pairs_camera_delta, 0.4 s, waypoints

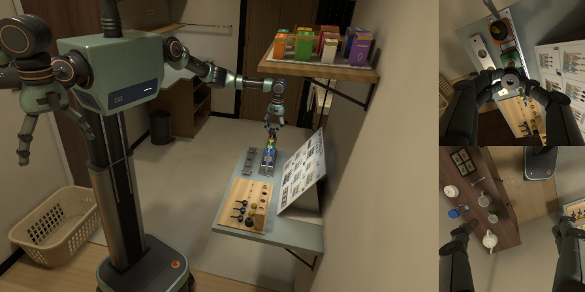R -366 -3 641, -3 86 51, 57 -40 72, 126, tips 0 -75 146, 12 74 147, -12 74 147. L 284 -90 1491, -4 86 51, 79 34 -51, 21, tips 0 18 145, 12 -19 147, -12 -20 146. Base. Camera 882, 3 -86 -51

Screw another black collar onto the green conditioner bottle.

R: position x=+0 y=+0 z=+0 | L: position x=+4 y=+8 z=+12 rotation rx=-0.3 ry=+0.8 rz=-0.4 grip=-15 thumb thumb_x=+0 thumb_y=-16 thumb_z=-6 index index_x=+0 index_y=+14 index_z=-5 middle middle_x=+0 middle_y=+13 middle_z=-5 | base forward=+0 left=+0 turn_left=+0.0
